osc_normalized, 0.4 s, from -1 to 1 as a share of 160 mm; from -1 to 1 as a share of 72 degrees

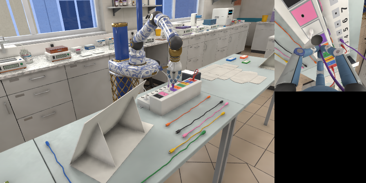R 569 -143 164, -13 15 -98, -57 80 20, 3, tips 0 -11 146, 8 4 146, -7 4 147. Base. Camera 1217 -991 593, -69 58 -42, 66 75 -4

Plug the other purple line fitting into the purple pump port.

[0.007, 0.024, -0.067, 0.000, 0.000, 0.000, 1.00, 0.000, 0.000, 0.000, 0.000, 0.000, 0.000, 0.000, 0.000, 0.000, 0.000, 0.000, 0.000]
